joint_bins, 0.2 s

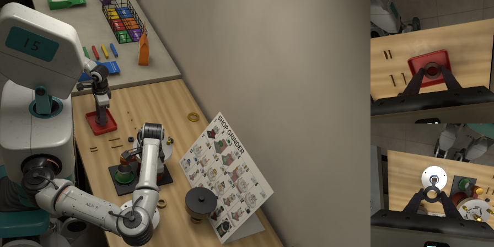R joints 99 42 -83 117 -78 98 -113, 379 -147 227, 0 0 -100, -17 98 1, 57. L joints 103 99 -126 133 -108 75 -133, 261 394 32, 0 0 -100, -17 98 0, 57. Torso joints 311. Base. Camera 171 -1042 1434, 23 68 -70, 97 -21 12

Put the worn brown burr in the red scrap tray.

128 128 128 128 128 128 128 94 113 123 133 125 124 118 131 94 128 128 128 128
